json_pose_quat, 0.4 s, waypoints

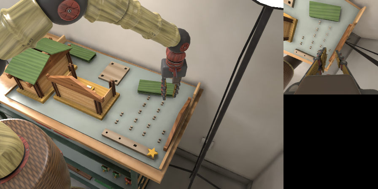R 662 -210 229, -1 1 -100, 71 -70 -1, 32. Base. Camera 95 -572 1025, 47 43 -77, 68 -73 0
{"arm": {"position": [0.662, -0.210, 0.229], "rotation": [0.006, -0.923, -0.385, 0.003], "gripper": 0.032}, "base": [0.000, 0.000, 0.000]}

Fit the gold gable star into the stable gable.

{"arm": {"position": [0.705, -0.283, 0.146], "rotation": [-0.002, -0.957, -0.291, 0.001]}}
